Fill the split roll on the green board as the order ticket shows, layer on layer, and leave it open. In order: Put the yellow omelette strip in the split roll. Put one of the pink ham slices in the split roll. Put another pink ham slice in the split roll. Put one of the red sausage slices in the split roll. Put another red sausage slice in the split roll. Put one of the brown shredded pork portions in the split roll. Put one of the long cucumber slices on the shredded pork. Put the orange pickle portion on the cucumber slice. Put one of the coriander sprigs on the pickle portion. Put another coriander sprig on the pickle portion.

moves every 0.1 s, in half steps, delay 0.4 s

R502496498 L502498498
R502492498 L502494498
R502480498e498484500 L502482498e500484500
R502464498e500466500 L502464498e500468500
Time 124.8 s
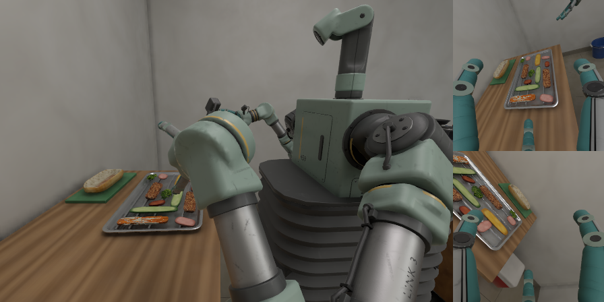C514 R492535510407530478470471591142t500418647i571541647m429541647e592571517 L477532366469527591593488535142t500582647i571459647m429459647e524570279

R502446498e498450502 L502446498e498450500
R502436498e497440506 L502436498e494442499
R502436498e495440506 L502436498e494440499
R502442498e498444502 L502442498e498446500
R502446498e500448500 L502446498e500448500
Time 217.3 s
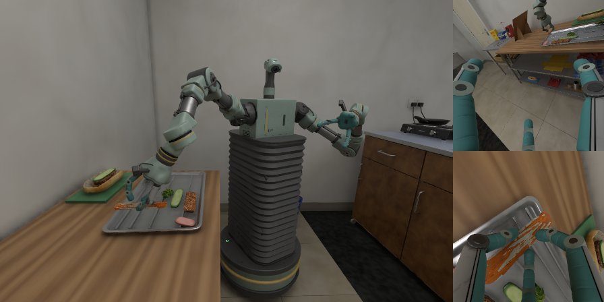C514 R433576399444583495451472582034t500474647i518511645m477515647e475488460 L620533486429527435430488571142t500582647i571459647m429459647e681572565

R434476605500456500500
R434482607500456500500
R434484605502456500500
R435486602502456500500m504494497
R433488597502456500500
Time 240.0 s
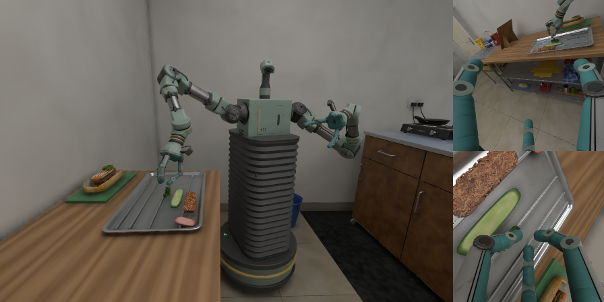C514 R440577442480580444412460474021t500481646i516509646m484509646e431479519 L604533487420527446442488580142t500582647i571459647m429459647e676572556

R488504537488486485500
R493504529489488487500
R496502520
hold
hold
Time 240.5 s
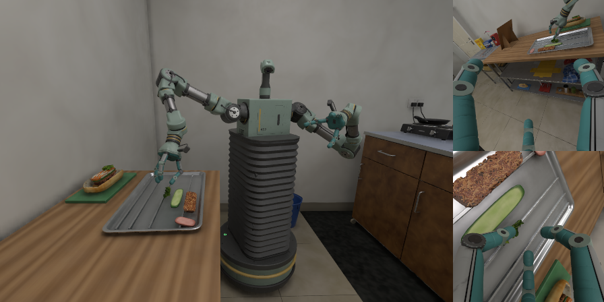C514 R438578447490578438412464470045t500469646i526515646m474515646e426482528 L604533487420527446442488580142t500582647i571459647m429459647e676572556

hold
hold
hold
hold
hold
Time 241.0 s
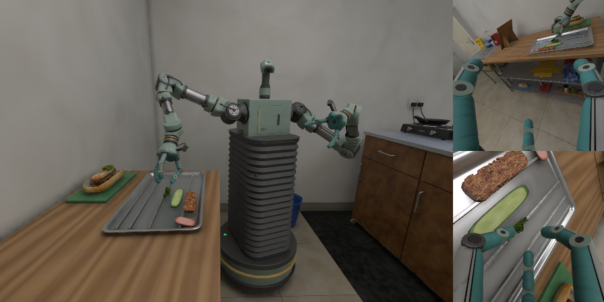C514 R438579449496576435411467467046t500468646i527515646m473515646e422486536 L604534487420527446442488580142t500582647i571459647m429459647e676572556

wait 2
R503502490502496500500e500506486
R507508477506492499500e503508468
R510516467508488499500e509510451
R510522467508490499500e509510451
R506526479506492501500
R505526492
R502520500
R500512504
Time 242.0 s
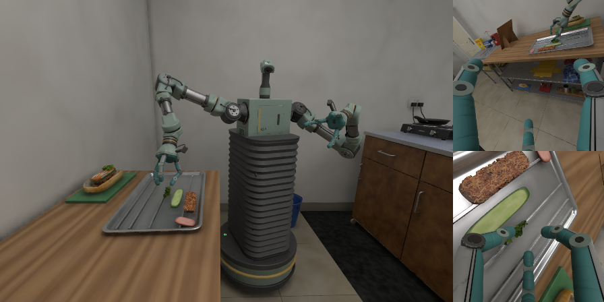C514 R438580446498578437412469463046t500468646i527515646m473515646e422487532 L604533487420527446442488580142t500582647i571459647m429459647e676572556

R492504501
R484500500
R478496500
R476494501
R478492502
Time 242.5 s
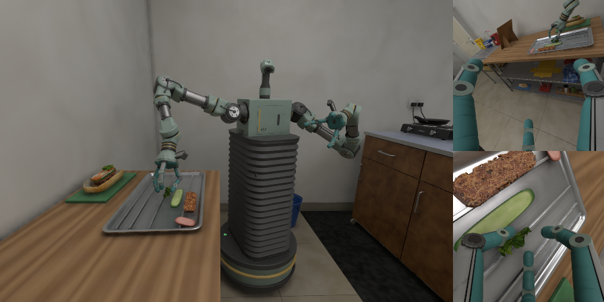C514 R439586443501580439414470459046t500468646i527515646m473515646e422490527 L604533487420527446442488580142t500582647i571459647m429459647e676572556

R480490502
R482490502
R482486500
R482478500
R486466500500502500500t500496500i504503500m496503500
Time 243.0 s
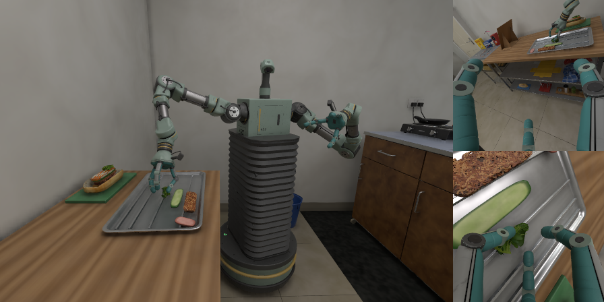C514 R434586443500579439414469459046t500468646i527515646m473515646e422489527 L604533487420527446442488580142t500582647i571459647m429459647e676572556

R494458503500510500500t500487500i512507500m488507500
R502456504500518500500t500486500i513508500m487507500
R510464505502530500500
R512472503502538500500i505503500m495503500
R512482503502544500500
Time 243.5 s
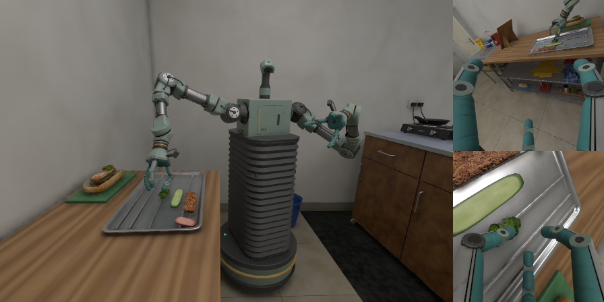C514 R430583443500580439414470460047t500468646i527516646m473516647e425485527 L604533487420527446442488580142t500582647i571459647m429459647e676572556

R512488503502546500500
R511492505502546498500e503512476
R511494505502546498500e507510469
R512494503502546498500
R514494504502546500500
